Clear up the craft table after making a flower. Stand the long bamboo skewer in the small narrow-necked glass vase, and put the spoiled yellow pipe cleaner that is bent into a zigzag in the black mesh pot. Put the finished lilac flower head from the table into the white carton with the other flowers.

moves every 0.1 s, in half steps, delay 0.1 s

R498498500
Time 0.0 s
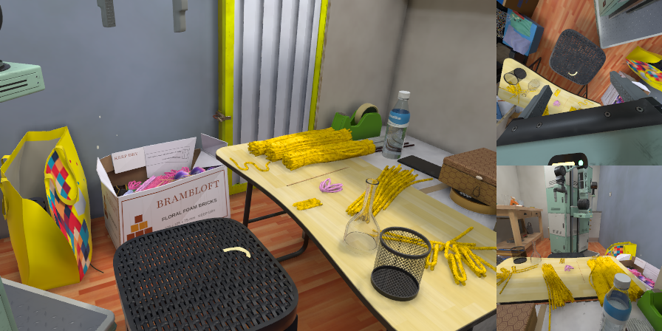C525 R462515400500600500405500531110e389418421

R498502500
R498512500e500514500
R498526500e500528500
R498540500e500542500
R498548500e502544500
R498554500e504546500
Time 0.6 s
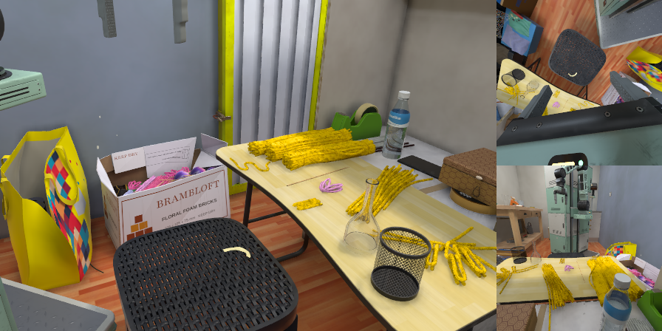C525 R462521400500600500405500531110e389425421

R498548500e502544500
R498542500e500544500
R498542500e500544500
R500542500e500544500
R500542498e500544500
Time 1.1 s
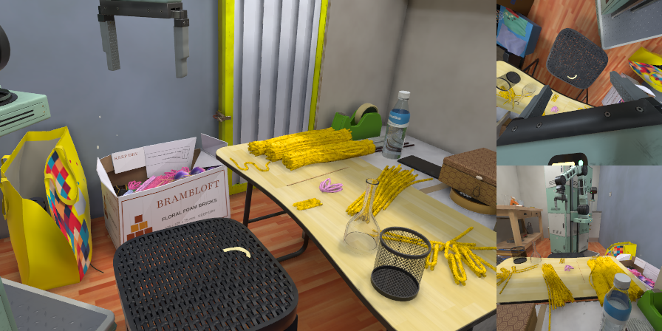C525 R462534400500600500405500531110e390436421

R498542498e500546500
R498544500e498546500
R498544500e498546500
R498544500e500546500
R498542500e500544500
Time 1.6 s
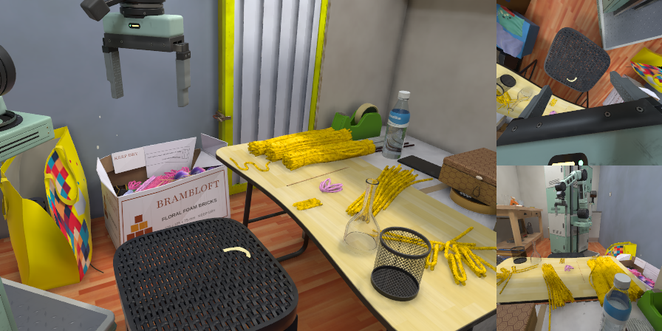C525 R462545400500600500405500531110e390448421

R498538500e498544500
R498528500e494540500
R500514500e494526502
hold
hold
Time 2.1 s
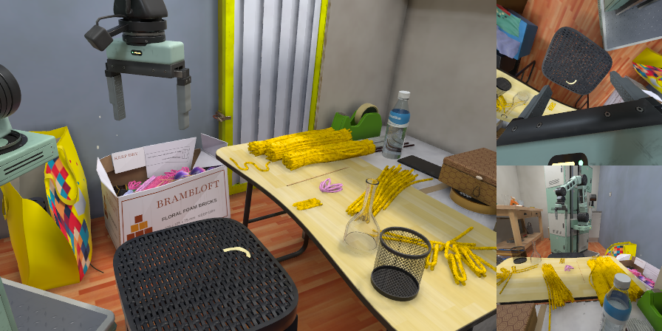C525 R462553400500600500405500531110e389456421

hold
hold
hold
R517510519500504500495
R537520539500510500487
R558532556500514500500
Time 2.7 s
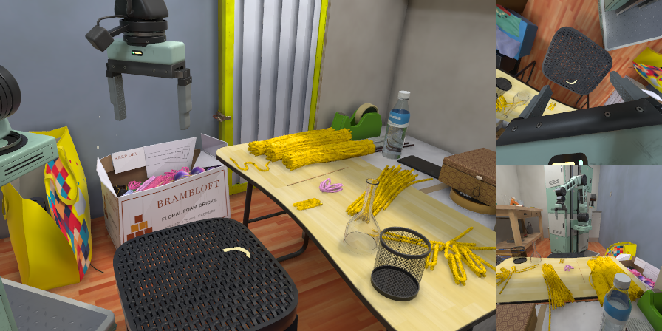C525 R464554402500600500405500533110e393456421

R568536565500518498479
R573540573500520500500
R575538573500520500492
R575538573500518498500
R575538571500518498492
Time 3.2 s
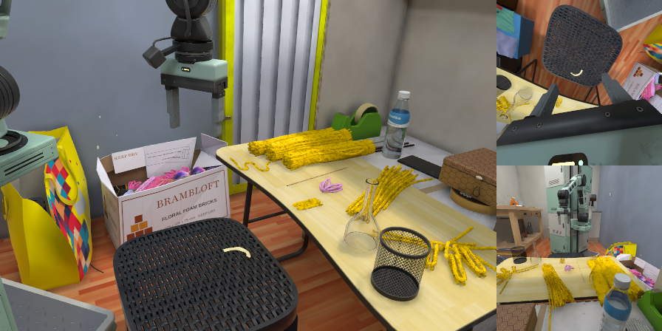C525 R482563419499600500412499547081e411462426

R575540571500520498500
R575540571500520498492
R573538571502518498500
R575538573502518498492
R575540571500520500500
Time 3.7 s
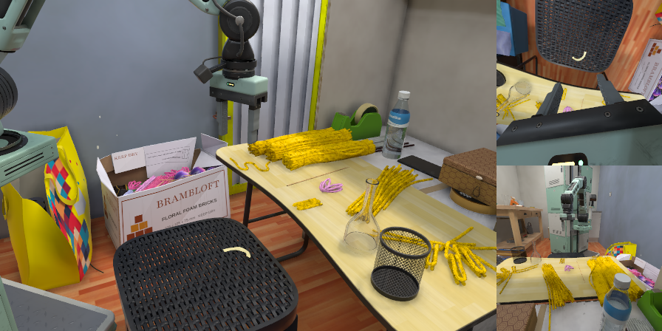C525 R501574437500600500421500561057e430473435

R575540573500520500492
R575538571500518498500
R575538571500518498492
R575538571500520498500
R575540573500520498495
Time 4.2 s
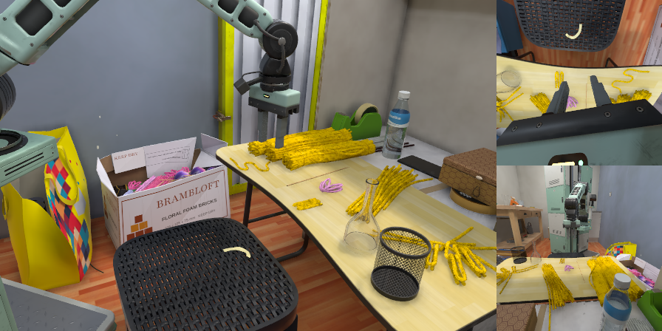C525 R521584456499600500433500574041e446492446

R571542569500518498500
R570552565500518498496
R556566552502514498500
R541578541502510498500
R523572522
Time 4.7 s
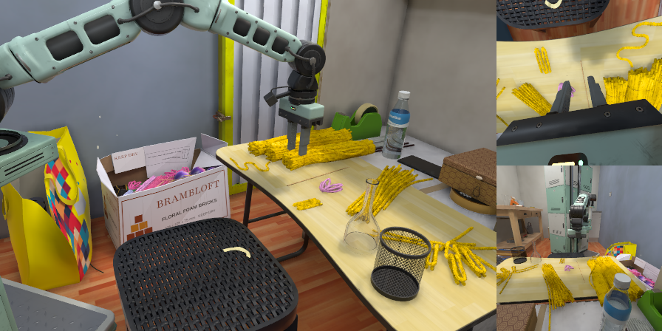C525 R538598472500600500444500583032e459518454

R509554511500502498500
R502528502
R500508500500500500497
R500498498500500500497
hold
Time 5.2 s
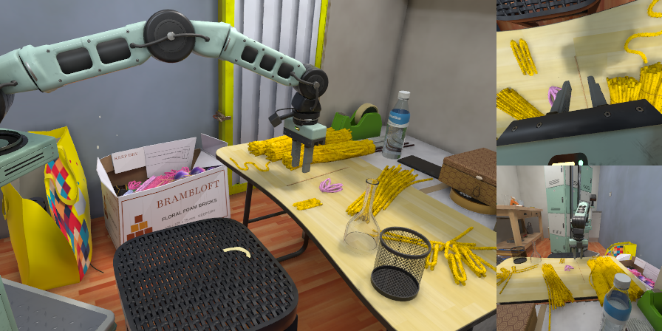C525 R540608474500600500446500584032e460525455

hold
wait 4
R498494498
hold
hold
R498496500
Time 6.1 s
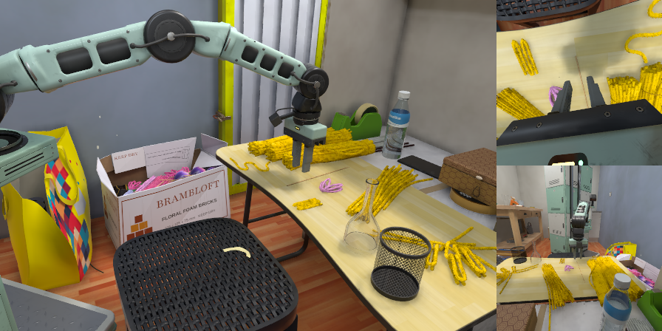C525 R540608474500600500446500584029e460524455

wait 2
R498524500
R498550502
R498562502
R500546502
R498526500
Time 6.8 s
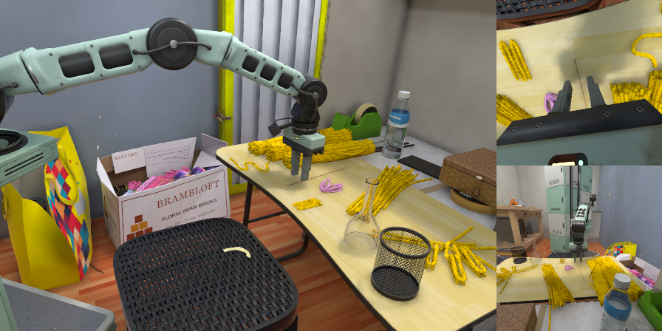C525 R540617474500600500446500584029e462530455

hold
R498506498500502500500
hold
hold
R498502500
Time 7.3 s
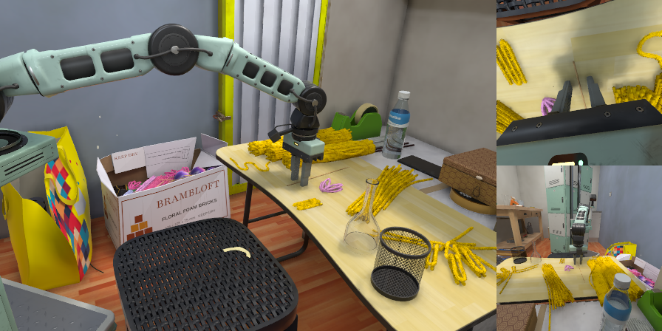C525 R540618474500600500446500584029e462531455

R498498500500500500471
hold
hold
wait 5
R498468498
R498434498
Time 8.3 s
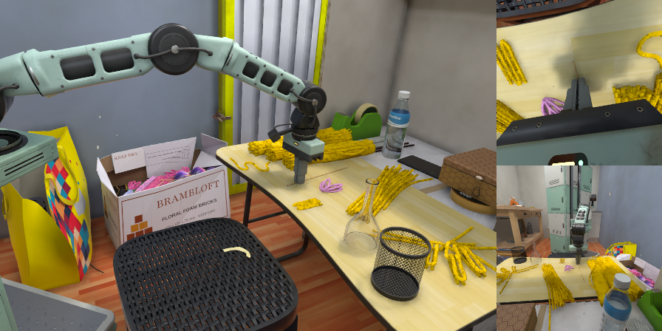C525 R540618474500600500446500584002e462530455

R495400492496498500500
R487392481492494503500
R477396460481488507500
R468414442473482508500
R465430433467478510500
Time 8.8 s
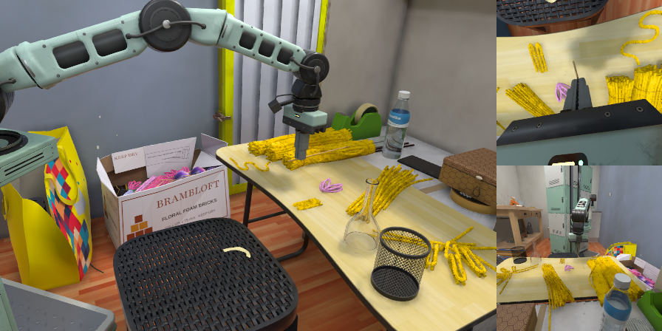C525 R537595469498600492441505581002e457514455

R465440431465476512500
R471446432463476511500
R475446432463476511500
R481444434465478512500
R487444435465478512500
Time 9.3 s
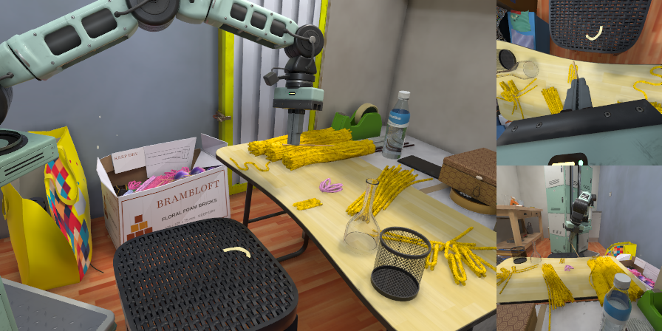C525 R530581452494592462425521563002e452506458

R492444439465478510500
R496442442465476512500
R500442444465478512500
R506442446465478510500
R512442447465478510500
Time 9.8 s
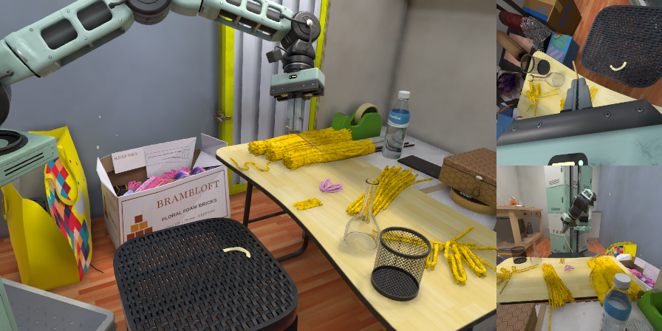C525 R529567437495576436413528540002e449504461

R516442447465476510500
R519442451465476512500
R523440452465476510500
R529440454465478510500
R533440454465478510500
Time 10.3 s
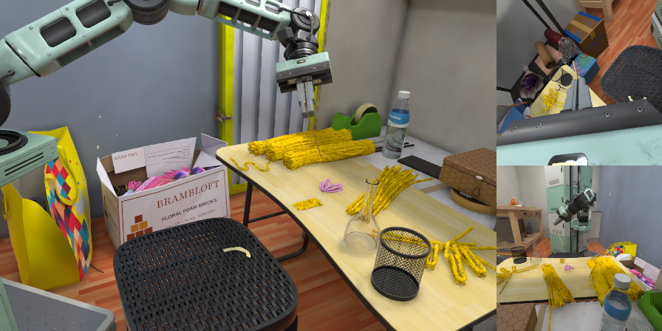C525 R534553425505554416405528513002e448504462

R539440459465476512500
R543440461465476510500
R547438463465476510500
R551440463465478510500
R555440466465476510500
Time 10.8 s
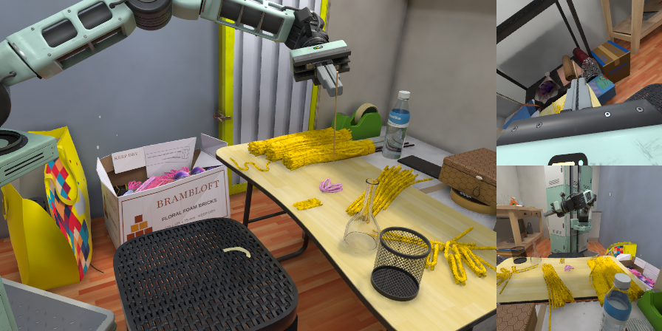C525 R545538415519528406403518486002e450508462

R558440468465476510500
R560442470467476510500
R560450472469480510500
R547476481475484506500
R529506488484488503500
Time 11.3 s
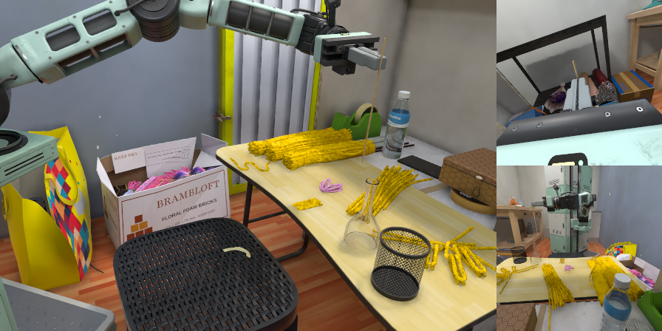C525 R560525407535504406406503465002e455514458

R512514497
R502506498
hold
hold
R498520500
R498544500
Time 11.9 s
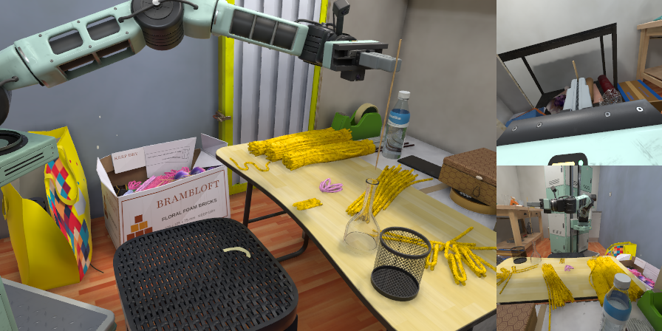C525 R563527406538500408408500462002e456516459

R498566500
R496574500
R496592500
R498604498
R498606498
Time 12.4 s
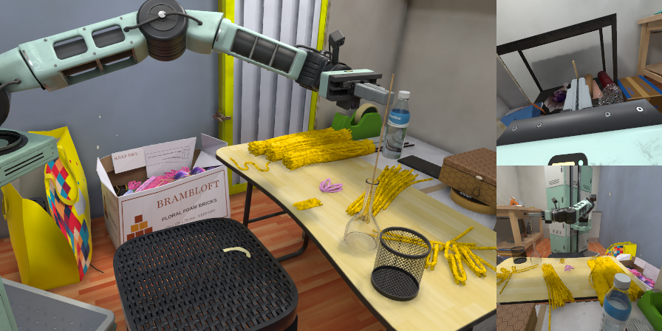C525 R563547407539500408408500461002e458526462

R498594498
R498574500
R498548498
R498522500
hold
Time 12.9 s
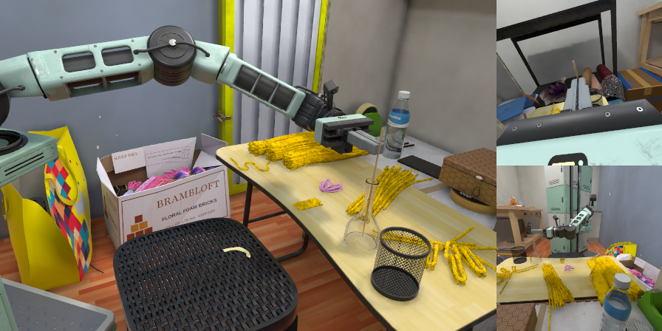C525 R563566406538500408408500462002e460537462

hold
hold
R498496498500500500524
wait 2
R498498500
hold
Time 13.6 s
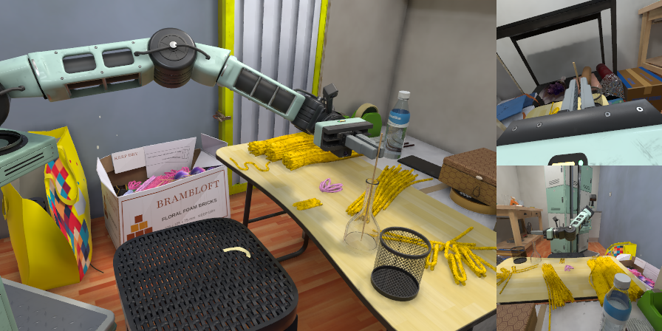C525 R563567406538500408408500462026e460536462

hold
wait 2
R486494527
R474492558502500502500e482476531
R460498585512500505500
R450506589521500510500
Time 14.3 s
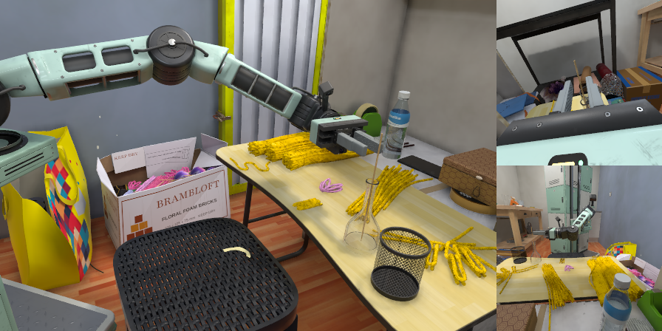C525 R560566414539501408408500461026e457532467

R446516584531498514500
R447520572535498518500
R449524563537498519500
R449524565539498519500
R449524565539500519500
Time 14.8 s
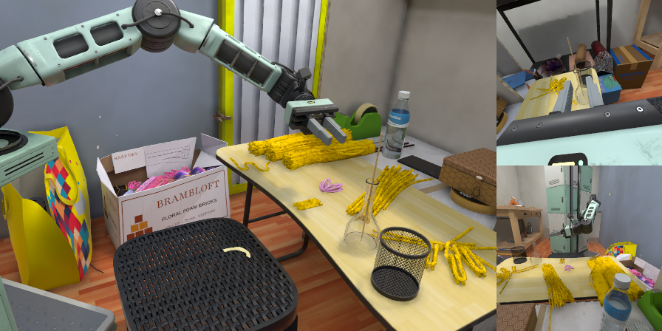C525 R547571433538531413409498459026e447514473

R449522563539500519500
R449522565539498519500
R449522567539498519500
R449524569539498519500
R449522567539500519500
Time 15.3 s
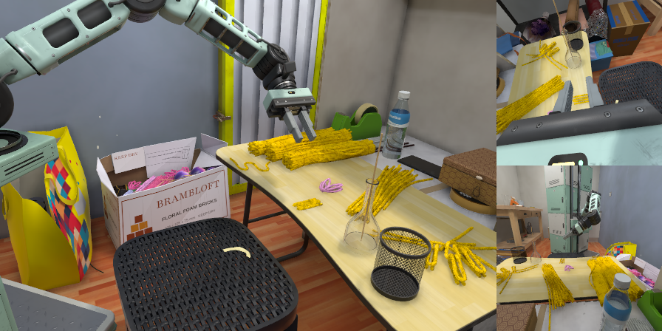C525 R534578450531563429410497457026e442501470

R447520566539500519500
R447520568539498519500
R447520568539498519500
R447520570541498519500
R447518568539498521500
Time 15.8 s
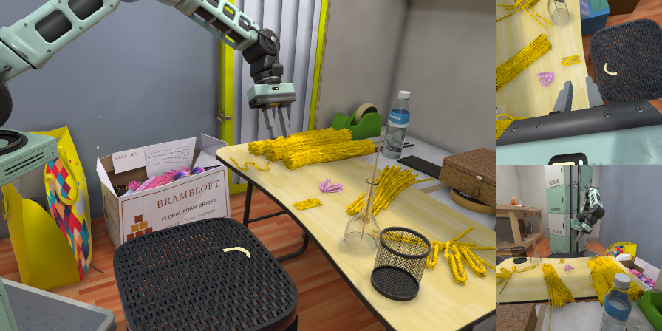C525 R521584468520587455411497455026e440493463

R447516570539498519500
R445518570539498519500
R445516570539498519500
R447516570539498519500
R447514570539498519500
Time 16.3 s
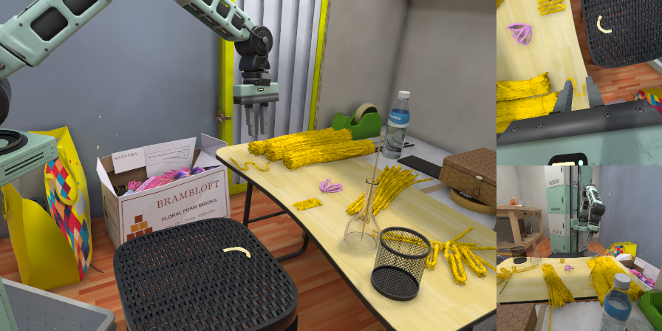C525 R508589486505599487412498452026e440489456

R447516570539498519500
R447520568539498519500
R454544561535500518500
R460566551529500516500
R474574532519500509500
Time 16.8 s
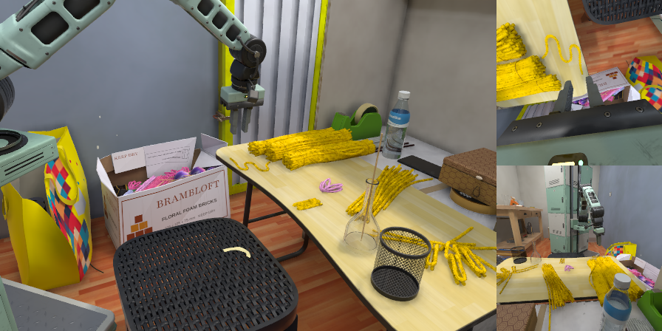C525 R496596503489598518413499451026e446493450

R487558513
R496534502
hold
hold
hold
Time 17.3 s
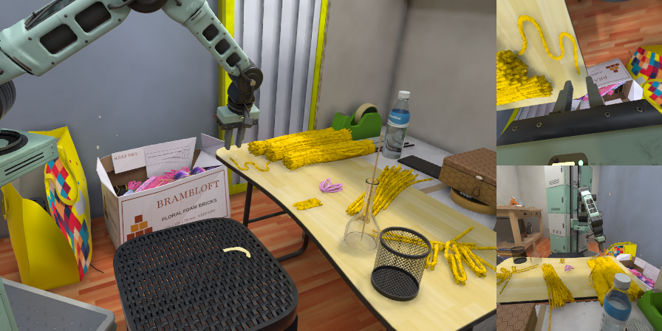C525 R493607506486596524413500451026e449497450

R498522498500502500500
R496546500
R494554500500504500500
R496542500
R498522498
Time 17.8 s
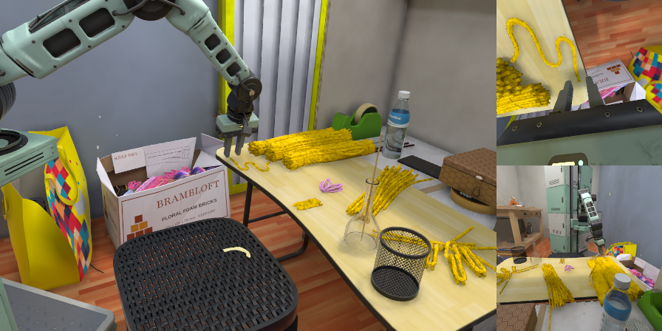C525 R493615506487596524412500452026e452502451

hold
R500498500
hold
hold
R498498500500500500474
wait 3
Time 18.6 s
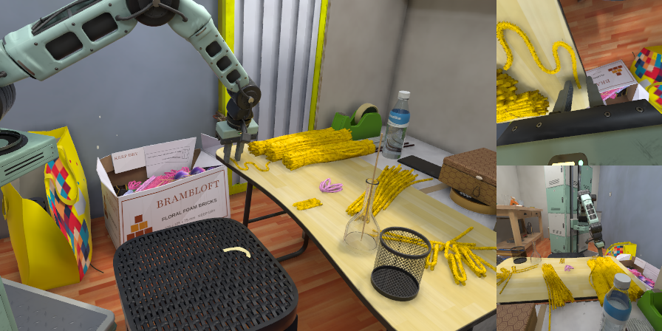C525 R493618506487596524412500453014e453503451

hold
hold
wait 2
R498468498
R500436498
R500404500
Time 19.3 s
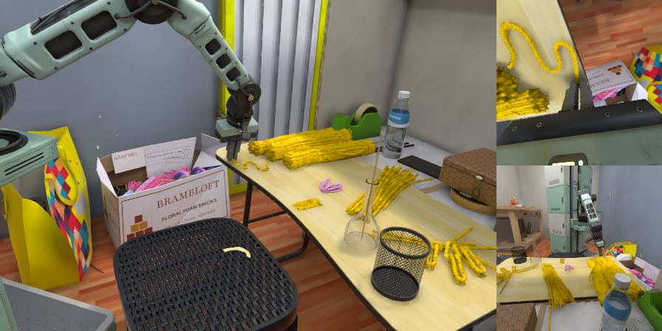C525 R493612506487596524412500453005e451500450

R498392498
R505384488502504500500
R512390471504510498500
R524408446508520499500
R533426424510528497500
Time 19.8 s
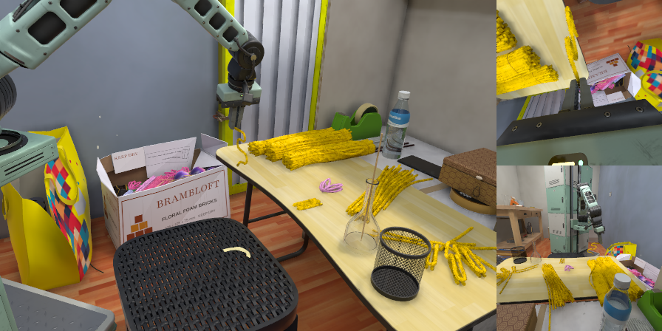C525 R495586501490596527409502459005e442485443

R545442409510532497500
R545448405510534495500
R547452403510536495500
R547454403512536495500
R549454401512536495500
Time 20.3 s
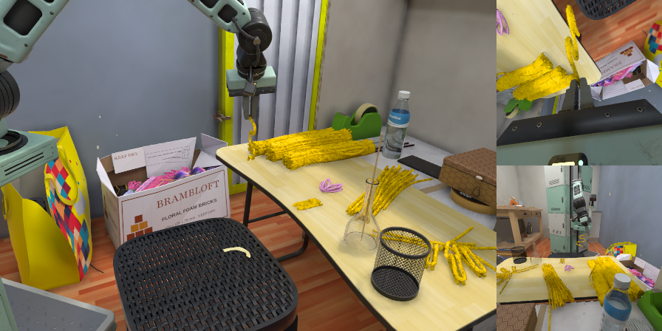C525 R507573477503593538401508488005e436477427

R549454401512536495500
R551456403510536495500
R553458403510536495500
R553458401512536495500
R553460401512536495500
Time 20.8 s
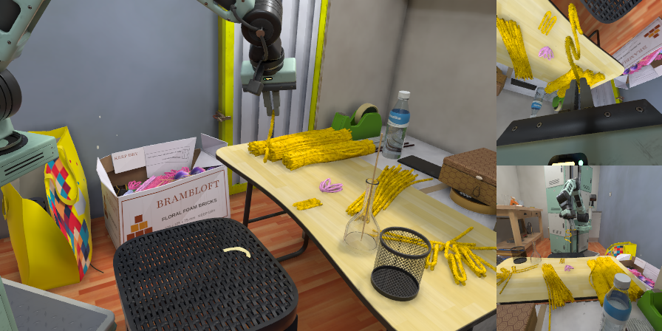C525 R521563453520588543403512521005e432475415

R555462400512538495500
R559464400512538495500
R559466400512536495500
R561466402512536495500
R563470402510538495500
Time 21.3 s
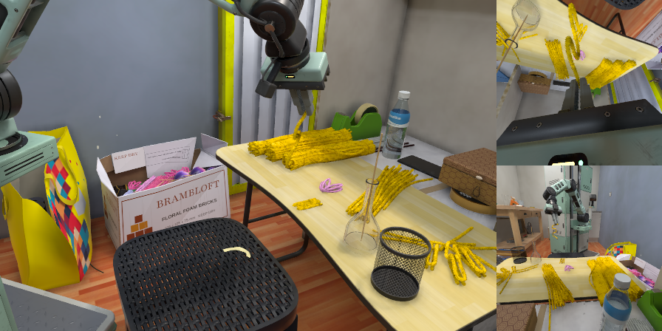C525 R536554427537582543415511552005e433477406

R565474400512540495500
R567476400513538493500
R571480403513538493500
R575486405513540493500
R577494407512540495500
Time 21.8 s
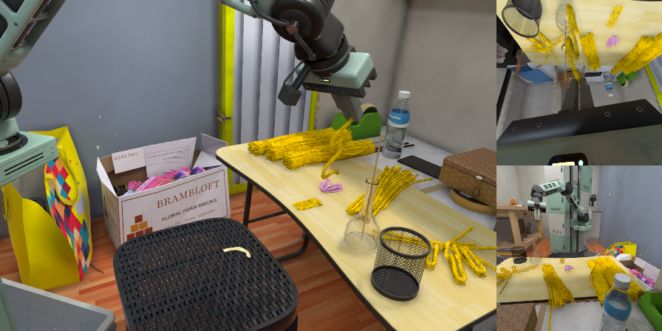C525 R554549403554576536438507578005e440486399

R580502411510538495500
R584512418510536495500
R583526428511534493500
R576538441508530495500
R553546462506520496500
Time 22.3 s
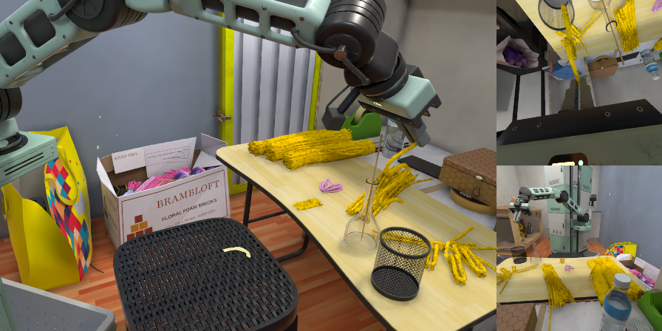C525 R574554383566571525464501593005e454507395

R527546484502510496500
R506528496
R500510502
R498498500500500500500
hold
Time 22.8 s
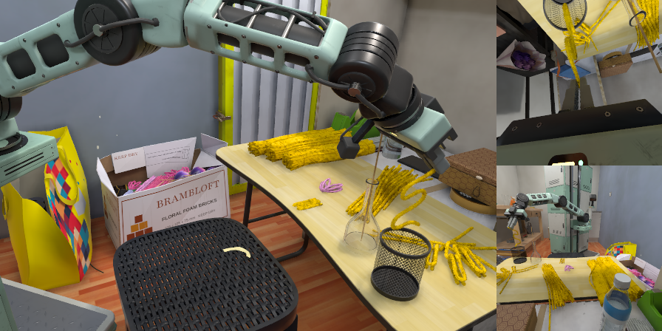C525 R578560381568569522468500595005e456513394

hold
hold
hold
hold
hold
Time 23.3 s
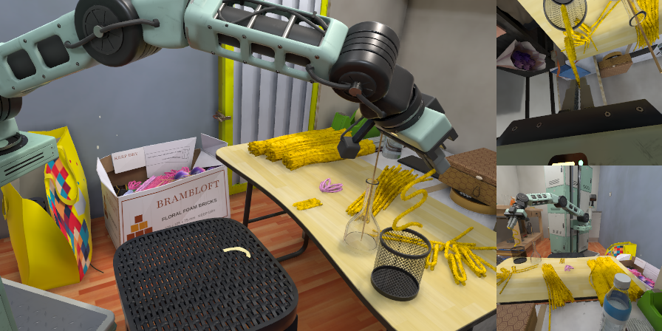C525 R578560381568570523468500595005e457513394

hold
hold
hold
hold
hold
